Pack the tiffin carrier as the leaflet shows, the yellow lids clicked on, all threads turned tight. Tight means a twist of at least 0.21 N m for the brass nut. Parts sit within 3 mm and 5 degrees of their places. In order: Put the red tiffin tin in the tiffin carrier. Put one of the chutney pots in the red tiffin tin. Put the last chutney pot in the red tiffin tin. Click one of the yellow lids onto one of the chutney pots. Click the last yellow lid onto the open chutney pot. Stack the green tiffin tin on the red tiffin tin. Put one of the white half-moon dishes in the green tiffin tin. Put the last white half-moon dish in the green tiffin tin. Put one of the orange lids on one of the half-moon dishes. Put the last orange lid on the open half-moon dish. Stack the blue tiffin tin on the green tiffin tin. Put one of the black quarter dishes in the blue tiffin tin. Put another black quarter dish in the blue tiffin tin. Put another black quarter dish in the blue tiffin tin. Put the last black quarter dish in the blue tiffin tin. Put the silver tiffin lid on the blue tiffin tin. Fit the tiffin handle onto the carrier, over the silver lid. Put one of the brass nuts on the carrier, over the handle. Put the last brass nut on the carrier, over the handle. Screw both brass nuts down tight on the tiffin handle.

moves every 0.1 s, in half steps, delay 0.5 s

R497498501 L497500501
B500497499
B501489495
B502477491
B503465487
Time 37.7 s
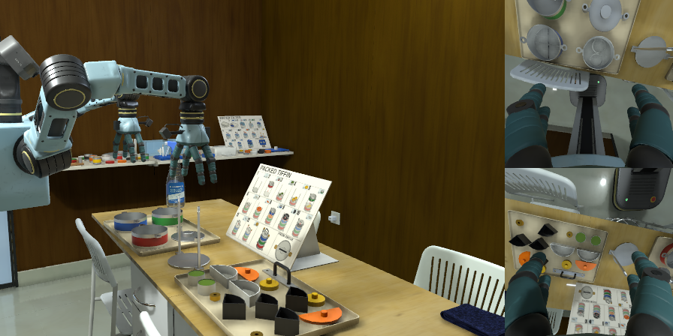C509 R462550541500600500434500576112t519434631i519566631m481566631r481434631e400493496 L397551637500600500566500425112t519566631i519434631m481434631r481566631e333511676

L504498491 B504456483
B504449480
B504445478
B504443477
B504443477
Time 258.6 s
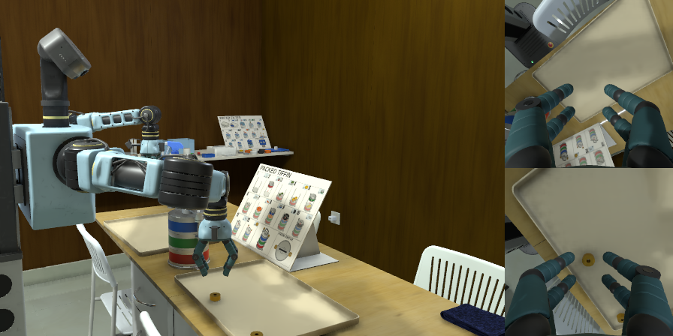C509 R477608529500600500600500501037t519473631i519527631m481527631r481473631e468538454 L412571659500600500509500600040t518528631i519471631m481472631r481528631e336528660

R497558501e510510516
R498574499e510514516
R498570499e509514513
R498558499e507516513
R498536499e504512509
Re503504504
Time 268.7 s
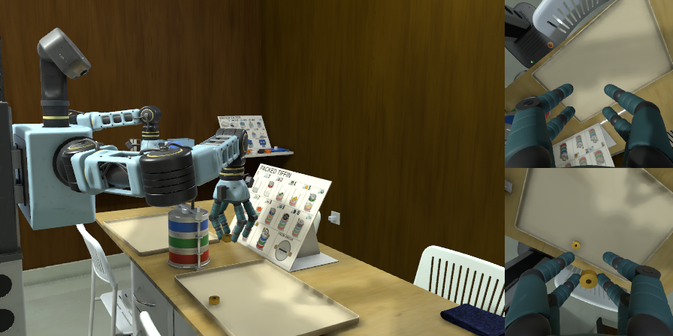C509 R485579525501600499587499452037t519473631i519527631m481518634r481481634e465533450 L412572659500600500509500600040t518528631i519471631m481472631r481528631e336528660

R437470627502472501500
R437470625502474501500
R437468625502474501500
R437468625502472501500e494470638
R437470625502472501500
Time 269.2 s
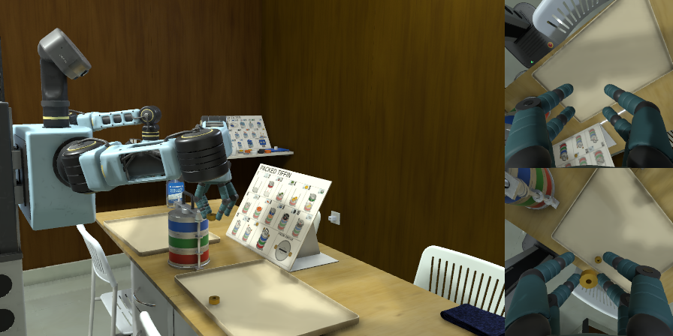C509 R474574549501600499595499468037t519473631i519527631m481518634r481481634e476526473 L412572659500600500509500600040t518528631i519471631m481472631r481528631e336528660

R437470625503472499500
R437470625503472499500
R437470625503472499500
R438472623502472501500
R438482623502472501500
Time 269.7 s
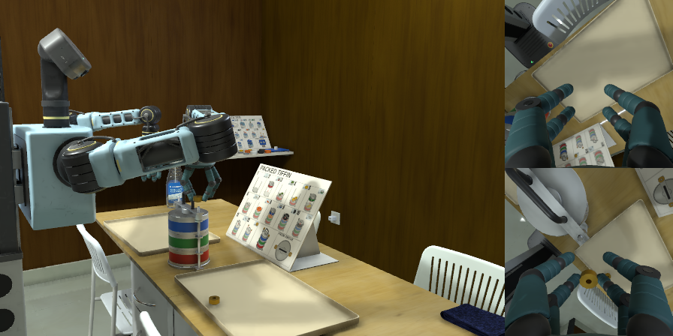C509 R462567575500600499599500486037t519473631i519527631m481518634r481481634e477520501 L412572659500600500509500600040t518528631i519471631m481472631r481528631e336527660

R440498620503470499500
R449532602503476499500
R461562579503484499500
R476574548503492499500
R487568522
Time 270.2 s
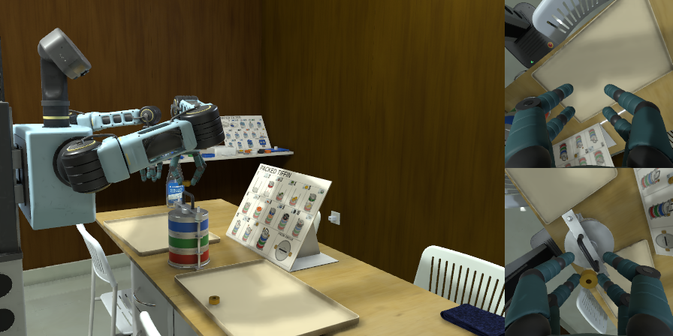C509 R449562601500600498600500506037t519473631i519527631m481518634r481481634e467517527 L412572659500600500509500600040t518528631i519471631m481472631r481528631e336527660

R494546508
hold
hold
hold
R499500497
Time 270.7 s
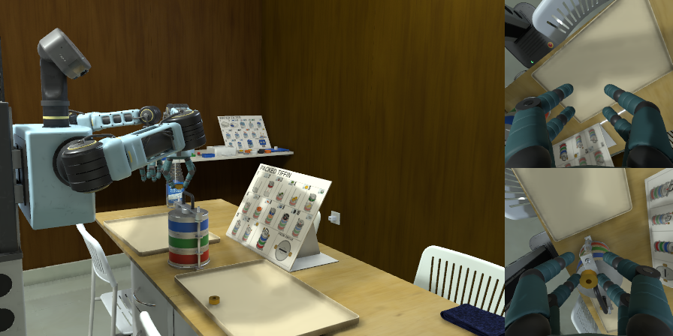C509 R442572616500600499598500517037t519473631i519527631m481518634r481481634e457522542 L412572659500600500509500600040t518528631i519471631m481472631r481528631e336527660

hold
hold
R500498496
hold
R501498494
hold
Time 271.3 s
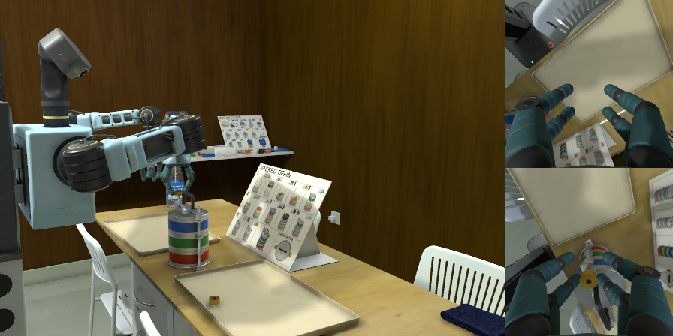C509 R442575617501600500598499517037t519473631i519527631m481518634r481481634e458524542 L412572659500600500509500600040t518528631i519471631m481472631r481528631e336527660

hold
hold
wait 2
R496500498497500501500
R496502498
R496504498
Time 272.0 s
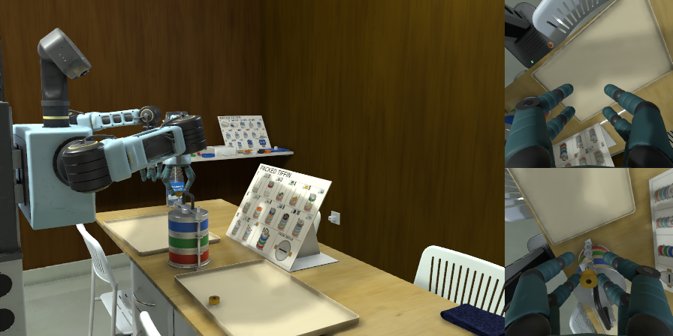C509 R442575616501600500598499517037t519473631i519527631m481518634r481481634e458524542 L412572659500600500509500600040t518528631i519471631m481472631r481528631e336527660

R499506497
R499506497
R500506496
R499506497
R499506497
R499506497
R497506496
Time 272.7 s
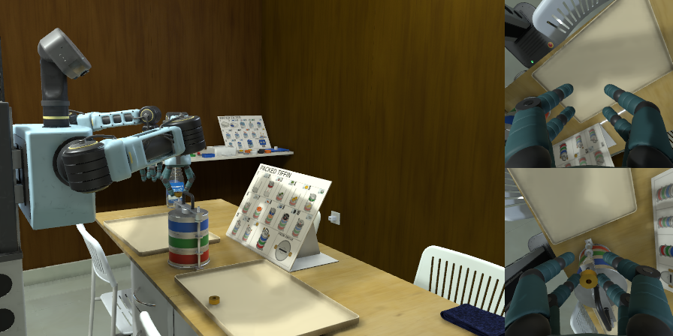C509 R442576617500600498598500517037t519473631i519527631m481518634r481481634e457524542 L412572659500600500509500600040t518528631i519471631m481472631r481528631e336527660

R498506495
R500506496
hold
hold
hold
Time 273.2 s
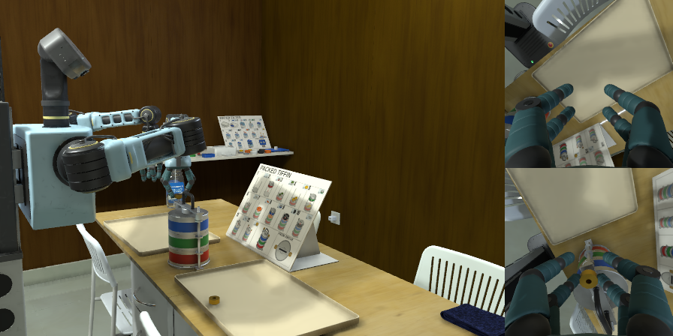C509 R442578617500600498598500517037t519473631i519527631m481518634r481481634e457525542 L412572659500600500509500600040t518528631i519471631m481472631r481528631e336527660

Rt500498500i500502500m500512500r500488500
hold
Rm500512500r500488500
Rm500506499r500494499
Rm500500498r500500498
Rm500498498r500502498
